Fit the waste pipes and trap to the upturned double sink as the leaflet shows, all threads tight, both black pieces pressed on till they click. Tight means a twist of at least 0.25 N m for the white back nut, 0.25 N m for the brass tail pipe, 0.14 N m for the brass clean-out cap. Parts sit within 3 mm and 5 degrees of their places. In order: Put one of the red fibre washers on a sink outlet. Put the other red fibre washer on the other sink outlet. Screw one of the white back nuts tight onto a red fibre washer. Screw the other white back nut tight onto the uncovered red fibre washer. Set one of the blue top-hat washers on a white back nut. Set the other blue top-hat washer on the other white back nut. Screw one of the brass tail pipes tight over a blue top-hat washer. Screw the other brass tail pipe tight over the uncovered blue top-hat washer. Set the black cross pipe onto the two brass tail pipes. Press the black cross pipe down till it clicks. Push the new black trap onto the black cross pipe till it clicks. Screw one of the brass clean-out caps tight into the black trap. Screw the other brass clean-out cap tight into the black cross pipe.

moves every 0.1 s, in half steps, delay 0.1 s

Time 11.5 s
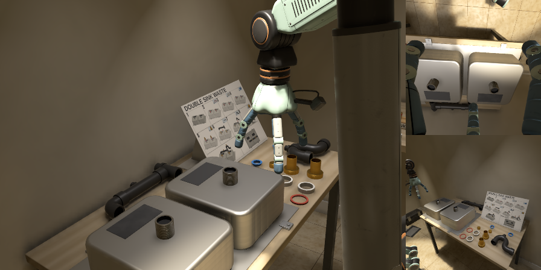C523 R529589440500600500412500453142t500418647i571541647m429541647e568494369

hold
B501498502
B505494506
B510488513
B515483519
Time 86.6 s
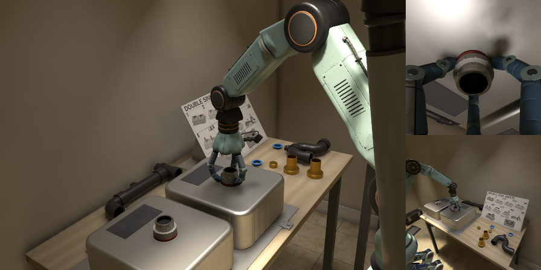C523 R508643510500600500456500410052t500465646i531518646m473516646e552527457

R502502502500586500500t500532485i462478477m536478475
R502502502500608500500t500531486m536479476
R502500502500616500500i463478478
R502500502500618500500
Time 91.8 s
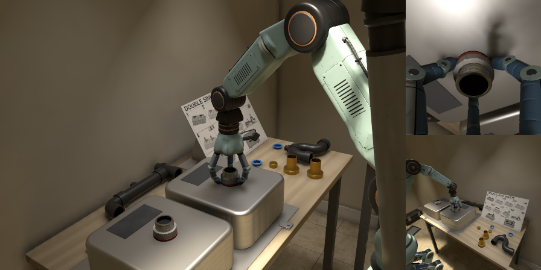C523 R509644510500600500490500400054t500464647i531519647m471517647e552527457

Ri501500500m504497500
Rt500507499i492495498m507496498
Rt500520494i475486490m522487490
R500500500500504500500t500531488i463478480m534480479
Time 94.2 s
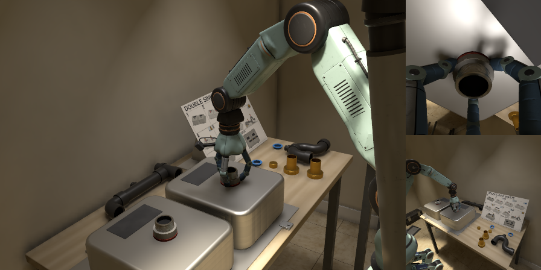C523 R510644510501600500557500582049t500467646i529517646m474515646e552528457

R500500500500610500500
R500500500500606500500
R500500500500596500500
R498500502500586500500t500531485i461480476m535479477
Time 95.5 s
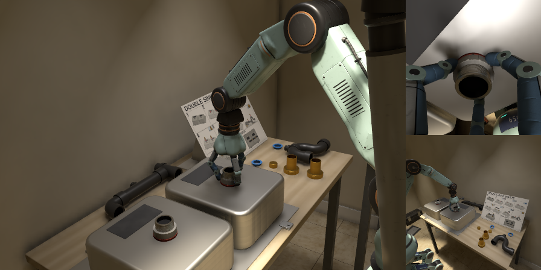C523 R509644510500600499596500471050t500467646i533508646m480525645e552528457

R502500498500490500500t500508498i488497497m509490497
R502498498500478500500t500499500i501500500m500501500
R502500498502484500500t500497500i503501500m499502500
R500500498t500496500i505502500m498504500
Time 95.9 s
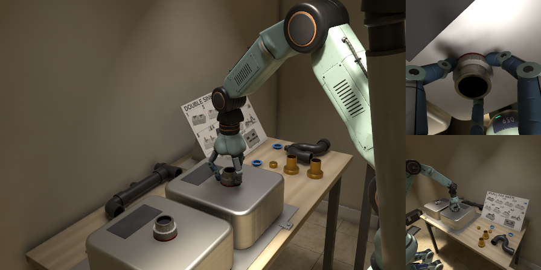C523 R509644510500600499598500480052t500465646i534509646m478524646e552527457

Rt500493500i505507500m489502500
Rt500492500i502509500m487498500
Rt500497500i500509500m489496500
R500498500i498506500m494496500
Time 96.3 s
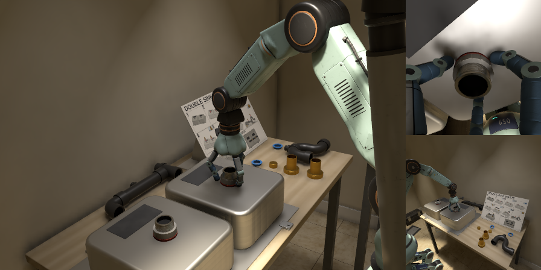C523 R509644510500600500598500482067t500457646i538516646m468525646e552527457

R500486500m498497500
R500468500
R502448500
R505432503t500504500i496498500m503497500
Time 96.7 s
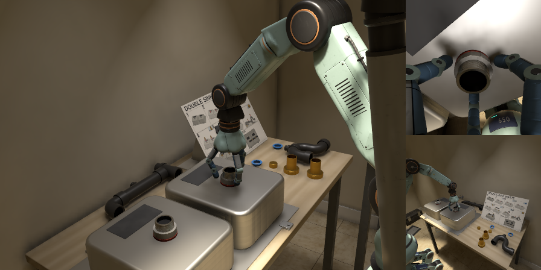C523 R509639510500600500598500482068t500458646i537521646m464522646e554525454

R520438510498498500500
R542452523498496500500t500504500m503497500
R573472542500490498500t500507499i491495498m509494498
R599490553500484498500t500501500i499500500m501499500
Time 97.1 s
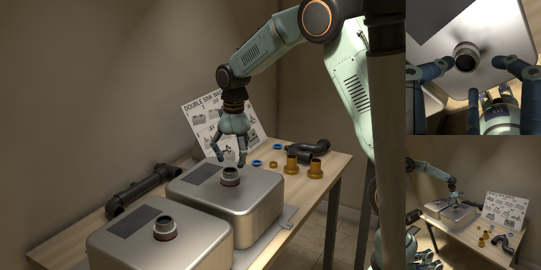C523 R516627514500600499599500485060t500462646i533519646m467519646e560521452

R610506560500482500500t500508499i490495498m510495498
R612518560500480500500t500498501i503502501m497502501
R610528560500480498500
R608538559500480498500
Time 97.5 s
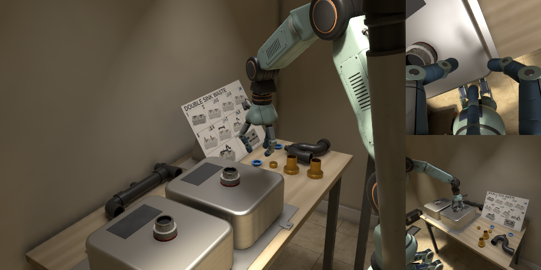C523 R540629527499600499600501499049t500466646i528516645m472516645e566522458

R607546557502480498500
R603554556502482498500
R590564549500484498500
R573568540500488498500
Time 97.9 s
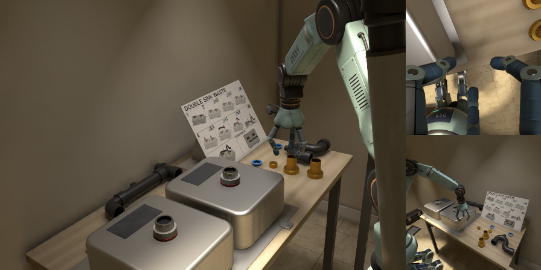C523 R563640540500600499599500513057t500463647i532518646m468518646e572529470

R542556523
R520542510
R505522503
R500506500
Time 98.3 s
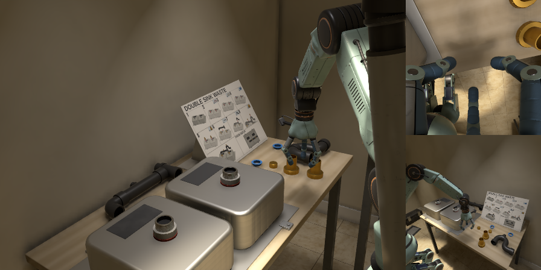C523 R571651544500600499599500517057t500463647i532519646m468518646e573534477

hold
hold
hold
B503497504
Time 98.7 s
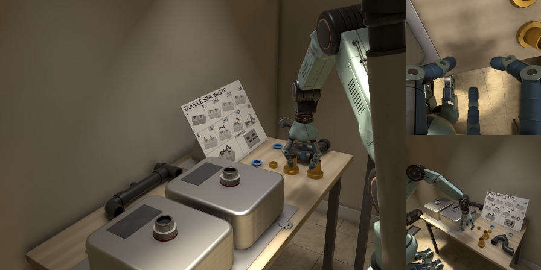C523 R571651544501600499599500517057t500463647i532519646m468518646e573534476

B508491511
B514485519
B519479526
B524474532
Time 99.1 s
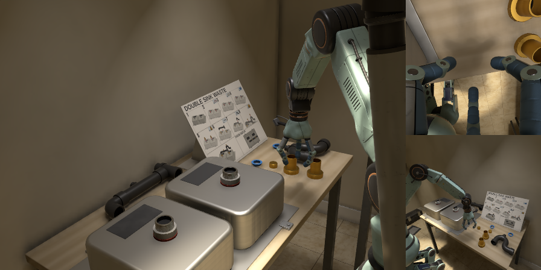C523 R565651551501600500598499522057t500463647i532519646m468518646e570534484

B527471537
B530468541
B531467542
B531467542
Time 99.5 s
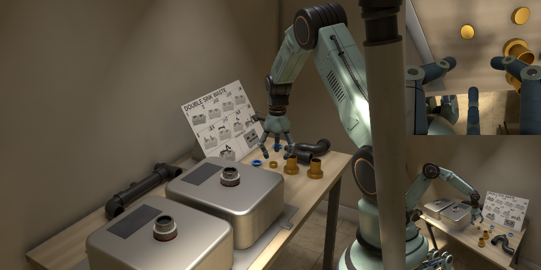C523 R548651567501600500594499534057t500463647i532519646m468518646e562534500

B530468541
B529470539
B525474534
B521478529
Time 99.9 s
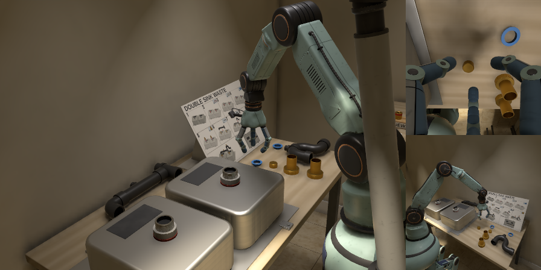C523 R532651579501600500590500543057t500463647i532519646m468518646e554534513

B517482523
B511488515
B505493508
hold
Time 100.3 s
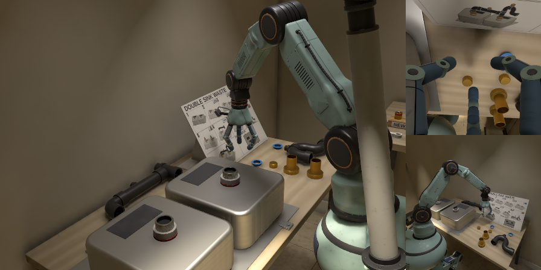C523 R522651585501600500587499549057t500463647i532519646m468518646e547534522

hold
hold
hold
hold
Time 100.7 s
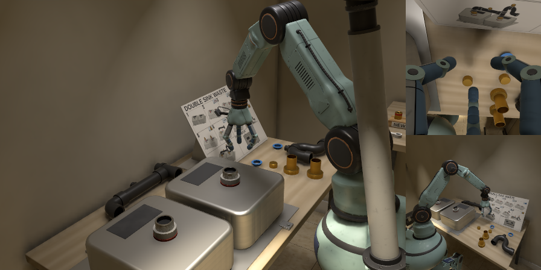C523 R523651585501600500587499549057t500463647i532519646m468518646e547534522

hold
R512500513
R526500530
R549504557500498500500
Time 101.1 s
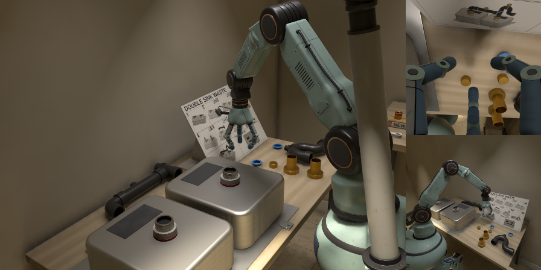C523 R525651588501600500587500549057t500463647i532519646m468518646e548534524

R569506580500494500500
R582508595500484500500
R588512600500474500500
R589516602502468500500
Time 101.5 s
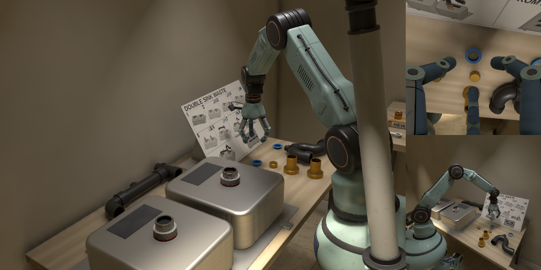C523 R542653608500600499581500559057t500463647i532519646m468518646e555543536

R587522602502466500500
R586530599502470500500
R582538595502476500500
R569550580502486500500
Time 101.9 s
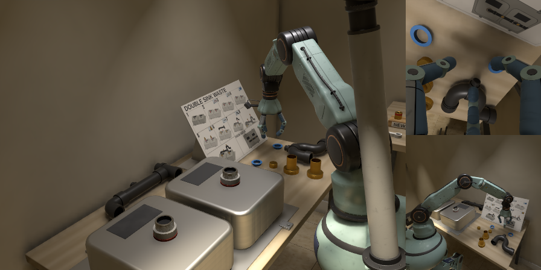C523 R561659629500600499566501575057t500463647i532519646m468518646e566560551

R549558557
R526554532
R508542512
R500522500
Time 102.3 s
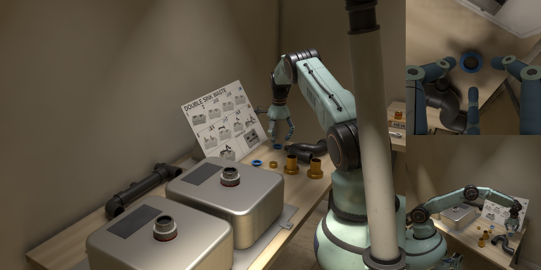C523 R568669638500600499564501577057t500463647i532519646m468518646e570573557

R498508500
hold
R500500500
R500502498t500503500i497498500m503498500
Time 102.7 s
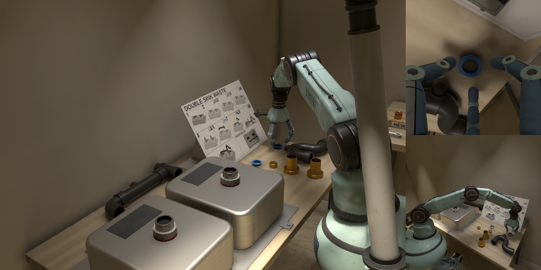C523 R568671638500600500564500577057t500463647i532519646m468518646e570574558

R499510496t500504499i496498499m504498499
R497520493500500498500t500503500i497498500m503499500
R499526496t500503499i497498499m503498499
R498524500t500499501i501501501m499500501
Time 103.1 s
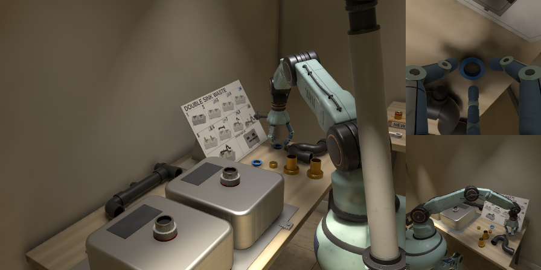C523 R567675637501600500564500577050t500467646i529517646m471517646e569575558

R500516500t500499500i500500501m500500501
hold
hold
Rt500505500i496497500m504497500
Ri495497500m505497500
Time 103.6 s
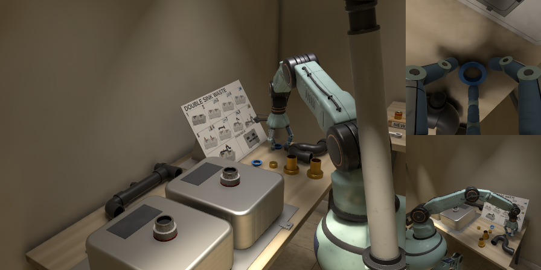C523 R567677637501600500564500577051t500466646i529517647m471517647e569576558

hold
Rt500505500i495498500m505497500
Rt500505500i495497500m505497500
Rt500501500i499499500m501499500
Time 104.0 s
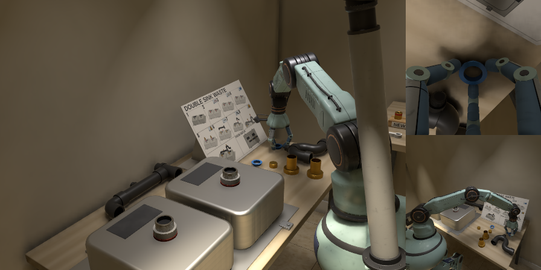C523 R567677637501600500564500577040t500472647i524514647m476514647e569576558

Rt500502499i495497498m505497498
hold
Rt500503499m505498498
Ri496498498
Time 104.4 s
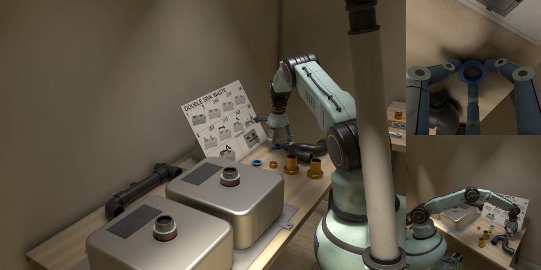C523 R567677637501600500564500577039t500471647i523513647m476513647e569576558

hold
hold
R500482500
R498462498
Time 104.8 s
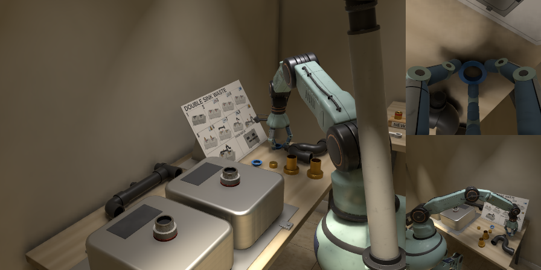C523 R567675637501600500564500577039t500471647i523513646m477513647e569575558

R490438480
R480420459
R469414432
R458418409
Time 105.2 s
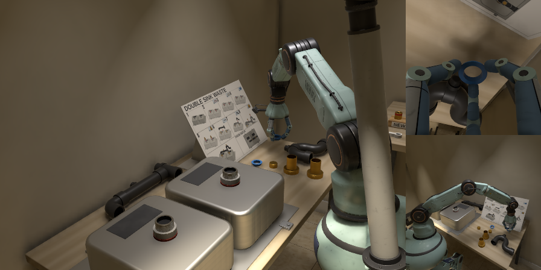C523 R564662630501600501564499577039t500472647i523513646m477513647e568564553

R452432398
R447440391
R446448387
R446454385
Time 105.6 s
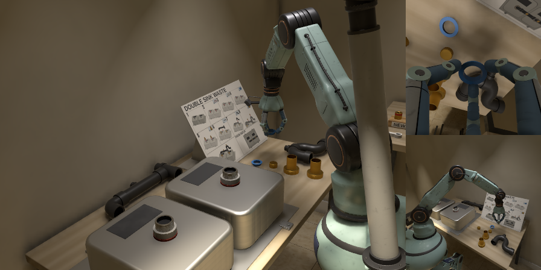C523 R553646605501600501564499577039t500472647i523513646m477513647e560536531

R445458382
R443462382
R445466382
R445468382i497497499m504497498
